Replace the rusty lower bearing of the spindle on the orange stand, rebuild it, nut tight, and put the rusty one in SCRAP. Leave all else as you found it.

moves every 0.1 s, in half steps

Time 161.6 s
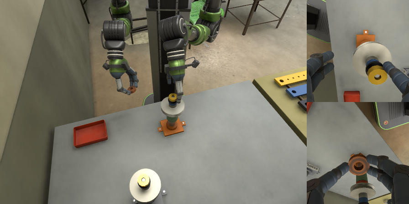C551 R463641380528595487540501592028t500477644i512522646m488522646e448619484 L510636371500600500518500402089t500555645i512449647m488449646e552619451

Lt500498500
Lt500496500
hold
L504500501t500496500
Lt500496500
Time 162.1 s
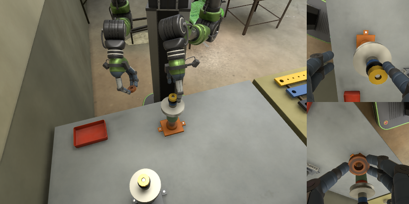C551 R464641381528595487540501592028t500477644i512522646m488522646e448619484 L510636372500600500518500402087t500553645i512449647m488449646e552619452

hold
hold
Lt500498501
hold
hold
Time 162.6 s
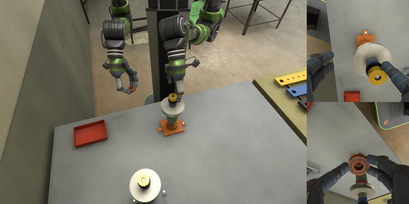C551 R463641381528595487540501592028t500477644i512522646m488522646e448619484 L511636372500600500518500402085t500552646i512449647m488449646e553619452

L477498487
L455498478
L435498493
L431498524
L458498561
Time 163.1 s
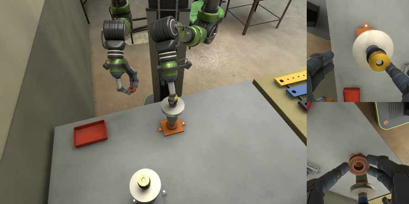C551 R464641380528595487540501592028t500477644i512522646m488522646e448619484 L503636370500600500519500402089t500556645i512449647m488449646e549619448

L495498576t500494500
L542500564t500492500
L575500535t500489501
L581502489
L559502450t500501500
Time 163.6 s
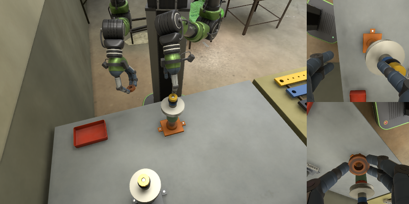C551 R463641382528595487540501592028t500477644i512522646m488522646e448619485 L509636379500600500517500401077t500544646i512449647m488449646e555620455

L527502444t500505500
Lt500507500
Lt500506499
Lt500506499
hold
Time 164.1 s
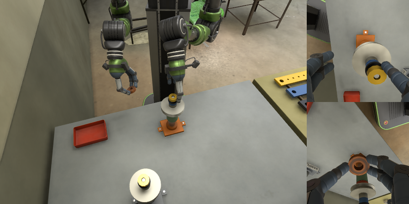C551 R463641380528595487540501592028t500477644i512522646m488522646e448619484 L510637372500600500518500402086t500552645i512449647m488449646e553619452

Lt500503500
hold
L499500497
L479500484t500498500
L459500475
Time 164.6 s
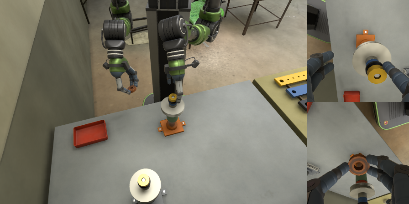C551 R464641381528595487540501592028t500477644i512522646m488522646e448619484 L509636371500600500518500402088t500554645i512449647m488449646e552619451

L439498491
L434498521
L456498555t500497501
L490500573t500495501
L532500564t500493501
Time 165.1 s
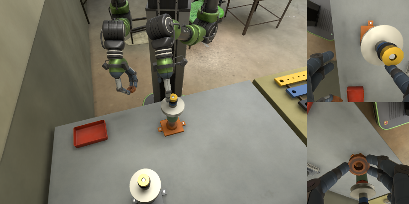C551 R463641380528595487540501592028t500477644i512522646m488522646e448619484 L499636376499600500517500401091t500557645i512449647m488449646e549619450

L564500545t500491501
L578502513t500493501
L568502485
L540502464t500504500
L517502456t500505499
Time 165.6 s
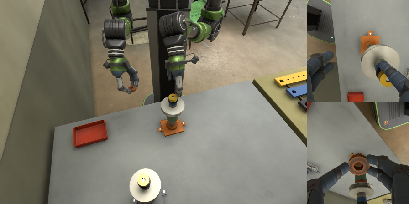C551 R464641381528595487540501592028t500477644i512522646m488522646e448619484 L511637377499600500518500402081t500547646i512449647m488449646e555620455

L496500459t500504499
L483498465498498499500t500505499
L467496474498488499500
L458496480498476499500t500503500
L458498480500464500500
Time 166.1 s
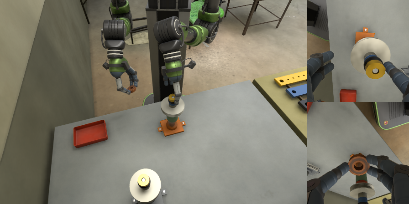C551 R464641381528595487540501592028t500477644i512522646m488522646e448619484 L506637370500600500525500403089t500555645i512449647m488449646e550619449

L467498478500456500500t500498500
L488500475500452500500
L508498474500450500500t500498500
L527496470500450500500
L535494465500452500500
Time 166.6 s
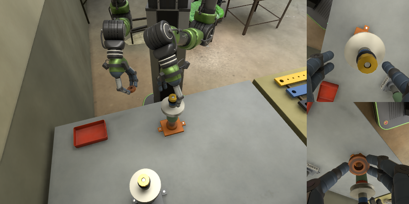C551 R463641380528595487540501592028t500477644i512522646m488522646e448619484 L505637365500600500552500415086t500553645i512449647m488449646e544617441

L529494474500464500500
hold
hold
hold
hold
hold
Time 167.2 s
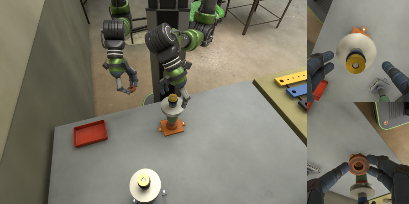C551 R463641381528595487540501592028t500477644i512522646m488522646e448619484 L508636361500600500565500424086t500553645i512449647m488449646e543616438

hold
L500500500
L497500501
hold
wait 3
Lt500491500i500509500m500509500
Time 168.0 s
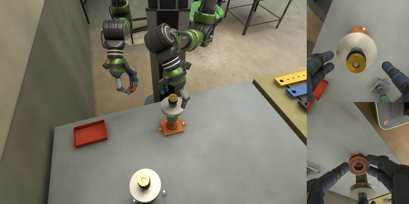C551 R463641381528595487540501592028t500477644i512522646m488522646e448619484 L508636361500600500565500424086t500552645i512449647m488449646e543616438

L501500503t500487500i500512500m500512500
Lt500487500i500512500m500512500
Lt500488500i500512500m500512500
L501500503t500488500i500512500m500512500
Lt500488500i500512500m500512500
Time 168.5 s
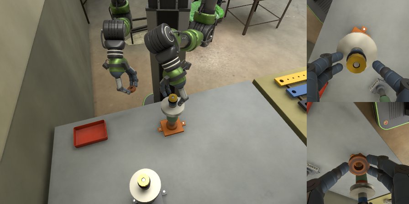C551 R463641381528595487540501592028t500477644i512522646m488522646e448619484 L508636361500600500565500424049t500533645i512468647m488467647e543616438

Lt500488500i500512500m500512500
Lt500488500i500512500m500512500
Lt500488500i500512500m500512500
Lt500496499i500504499m500503499
Lt500484493i500513495m500512495
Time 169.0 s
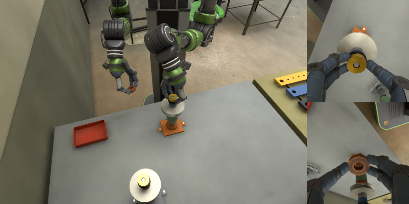C551 R463641381528595487540501592028t500477644i512522646m488522646e448619484 L508636361500600500565500424027t500522646i512478647m488478647e543616438

L502500501500502500500t500471485i500523490m500522490
L502498501500512500500t500466480i500528487m500527488
L501498503500526500500t500468482
L501498503498536499500t500467482i500529487m500528488
L501496503497540501500
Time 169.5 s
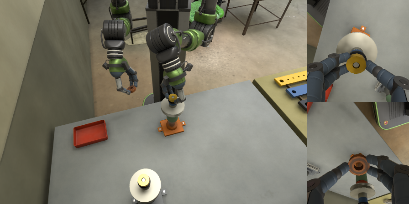C551 R463641380528595487540501592028t500477644i512522646m488522646e448619484 L508637361500600501557501418023t500520644i512479646m488480646e544617439

L501496503497542501500
L501498503498542499500
L503498502500544500500
L505498503500544500500
L505498503500544500500i500531486m500524489
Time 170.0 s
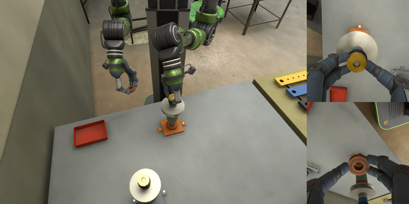C551 R463641381528595487540501592028t500477644i512522646m488522646e448619484 L507637361500600501529501404021t500519644i512478646m488482646e546617442

L506498502498542499500
L506498502498542499500
L506498502498542499500
L508498503498536499500
L509498501498528499500
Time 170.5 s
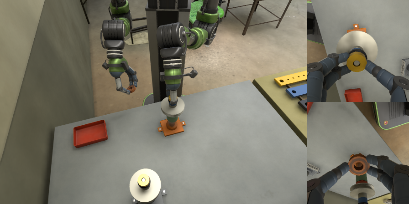C551 R463641381528595487540501592028t500477644i512522646m488522646e448619484 L506637361500600500505500400021t500519644i512478647m488483646e548618444

L509498501498520499500
L509498501500518500500
L509498501500516500500
L509498501498516499500
L509498501498516499500
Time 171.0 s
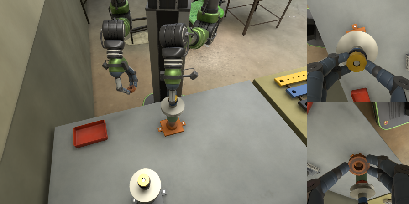C551 R463641381528595487540501592028t500477644i512522646m488522646e448619484 L506637361500600501492501400021t500519644i512478647m488483646e549618445

L509498501498516499500
L509498501498516499500
L510498499498516499500
L510498499498516499500t500469484i500533485m500522490
L504500501500498500500
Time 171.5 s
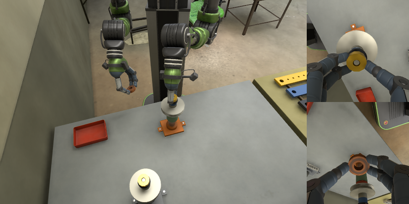C551 R463641381528595487540501592028t500477644i512522646m488522646e448619484 L506637361500600501483500401021t500519644i512477647m488484645e549618445

hold
hold
hold
hold
L506498502
R498500499 Lt500479491i500523491m500514494
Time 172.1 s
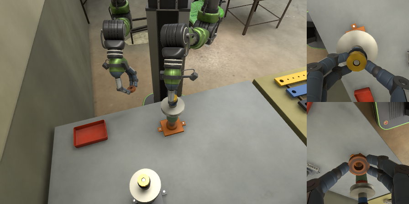C551 R463641381528595487540501592028t500477644i512522646m488522646e448619484 L506637361500600501487501401021t500518644i512477647m488484645e549618445

R486508493501502503500 Lt500495499i500506499m500503499
R466518482502506504500 L506496502t500501500i500499500m500499500
R440532470504514508500 Lt500502500i500498500m500498500
R419542459506520509500t500525490m500477490 Lt500503500i500497500m500497500
R403552451508524513500 L503498502t500505500i500496500m500493500
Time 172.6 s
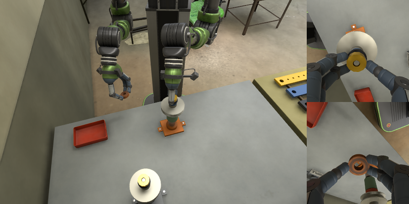C551 R454646375524596488546500589028t500477644i512522646m488522645e449620481 L506636361500600500487500401028t500522644i512474647m488480646e549618445

R397556446512528515500 L502494501t500516501i500488500m500482500
R393558444513530516500 L501480503t500521501i500483500m500473500
R392558443515532517500 L501460503500498500500i500486499m500481500
R390560445515532517500 L507440504500492500500m500491500
R392562446515532517500 L518432505500484500500
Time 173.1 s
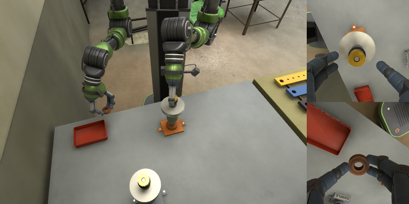C551 R434657365513599493562497579028t500477644i512522646m488522645e448619467 L507632361500600500488500401068t500543645i512458647m488457646e548618443

R394566447515532514500 L543442507500474500500i500499500
R397568446515530514500 L567460511500468500500
R402572450514528512500 L587482514500462500500
R411570453512524510500 L597500516500458500500
R428560464 L603508515498454499500
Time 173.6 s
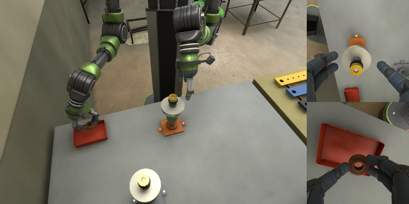C551 R412673354504600503577495563028t500477645i512522646m488522645e443616450 L521625363499600500512500401070t500543645i512457647m488457646e550618443

R445544474504510505500 L604512516499454497500
R468524486 L606514517499454497500
L603514518499460497500
L588512515501468498500
L569508512500478500500
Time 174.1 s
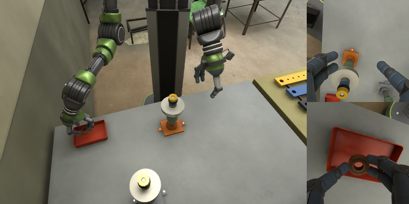C551 R407677351503600504579496561028t500477645i512522646m488522645e441614444 L540627366500600500539500408070t500543645i512457647m488457646e555619450

L541506508
L519502503498494499500
L506500502
hold
hold
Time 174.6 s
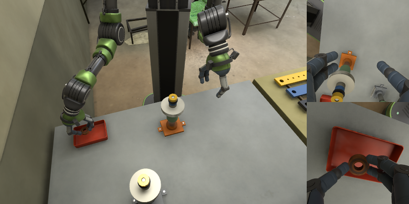C551 R407677351503600504579496561028t500477645i512522646m488522645e441614444 L544628366500600500543499409070t500543645i512457647m488457646e556619452

R511502505500498500500
R522506507
R523520508498496499500
R519534508
R508546505
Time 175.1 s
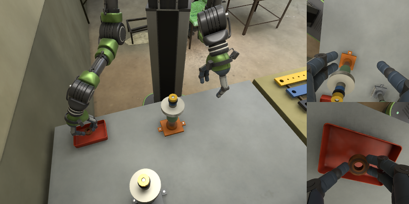C551 R410681352503600503578496562028t500477645i512522646m488522645e442614445 L544628366500600499542499409070t500543645i512457647m488457646e556620452

R505550503
R502544501
R502534501
R501520503
hold
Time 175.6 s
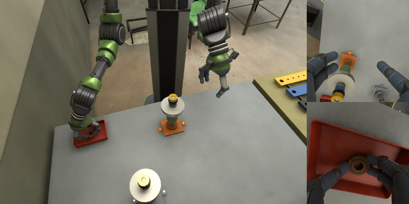C551 R410688352503600503578496562028t500477644i512522646m488522645e441614444 L544628366500600500542499409070t500543645i512457647m488457646e556619452

hold
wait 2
R501502503t500520493i500482493m500482493
R501500503t500507498i500494498m500494498
Rt500499500i500501500m500501500
Rt500498500i500502500m500502500
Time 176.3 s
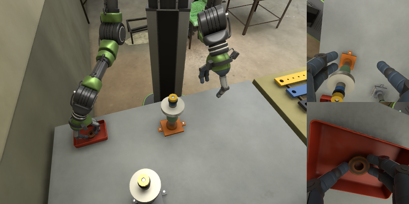C551 R410688352503600503578496563031t500476644i512525646m488524646e441614444 L544628366500600500542499409070t500543645i512457647m488457646e556619452

Rt500496500i500502500m500502500
R501496503t500495500i500503500m500503500
R501484503t500493501i500505500m500505500
R501466503t500493501
R501440503t500496501m500503501
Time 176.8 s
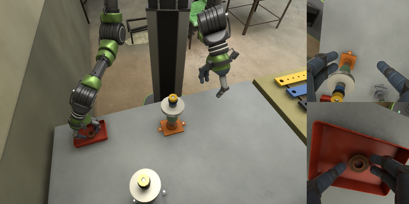C551 R410686352503600503578496562044t500469645i512530646m488529646e442614445 L544628366500600500542499409070t500543645i512457647m488457646e556620452

R502418508t500499501
R507404522
R512404537t500501500i500500501
R513420542
R512440539
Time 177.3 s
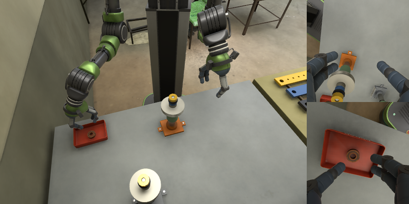C551 R411670356503600502578496562045t500469646i512531647m488530647e443616450 L544628366500600500542499409070t500543645i512457647m488457646e556620452

R508464527
hold
hold
hold
hold
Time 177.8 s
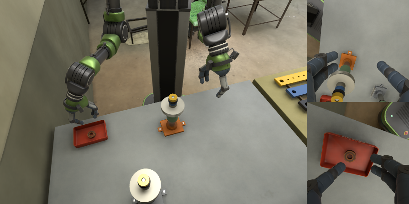C551 R412666359503600503578496562044t500469646i512530647m488530647e444617453 L544628366500600500542499409070t500543645i512457647m488457646e556619452

hold
hold
hold
hold
hold
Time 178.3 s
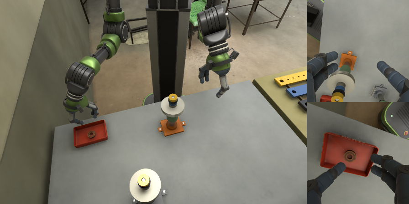C551 R412666359503600503578496562044t500469646i512530647m488530647e444617453 L544628366500600499542499409070t500543645i512457647m488457646e556619452

hold
hold
hold
hold
hold
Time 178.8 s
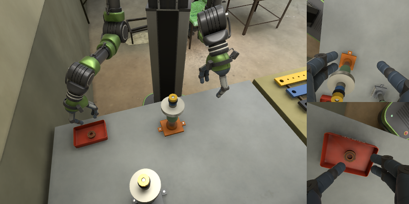C551 R412666359503600503578496562044t500469646i512530647m488530647e444617453 L544628366500600500542499409070t500543645i512457647m488457646e556619452

done
